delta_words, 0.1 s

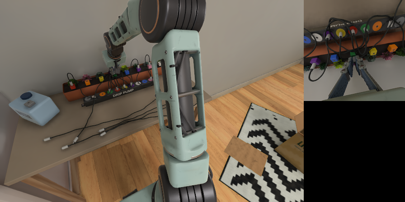R -221 440 679, -28 83 48, -85 3 -53, 11. Base. Camera 1348, 0 71 70, 100 0 0

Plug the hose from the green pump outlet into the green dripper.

R left 1 down 11 near 2 tipnear 1 cw 6 tipright 1 close 11 B500500500
